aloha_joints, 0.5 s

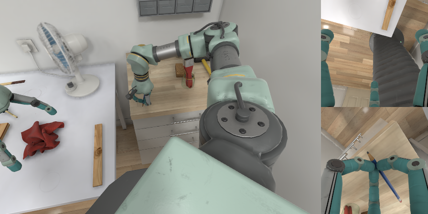R joints 79 72 -99 100 -122 85 -148, 427 -449 61, 0 0 -100, 90 -44 0, 3, tips 0 -9 133, 11 6 132, -7 3 133. L joints 104 8 -86 92 -116 117 -44, 451 -41 306, 0 0 -100, 0 -100 0, 142, tips 0 82 147, 71 -41 147, -71 -41 147. Torso joints 467. Camera 70 -67 629, 37 -54 -76, -82 -57 0
[1.810, 0.132, -1.497, 1.603, -2.017, 2.047, -0.764, 1.00, 0.000, 0.082, 0.147, 0.071, -0.041, 0.147, -0.071, -0.041, 0.147, 1.384, 1.248, -1.729, 1.754, -2.131, 1.487, -2.580, 0.02, 0.000, -0.009, 0.133, 0.011, 0.006, 0.132, -0.007, 0.003, 0.133, 0.467]

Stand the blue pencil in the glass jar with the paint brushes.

[1.811, 0.132, -1.496, 1.605, -2.018, 2.048, -0.762, 1.00, 0.000, 0.082, 0.147, 0.071, -0.041, 0.147, -0.071, -0.041, 0.147, 1.460, 1.289, -1.717, 1.779, -2.120, 1.589, -2.634, 0.00, 0.000, -0.005, 0.130, 0.006, 0.003, 0.129, -0.001, 0.001, 0.129, 0.467]
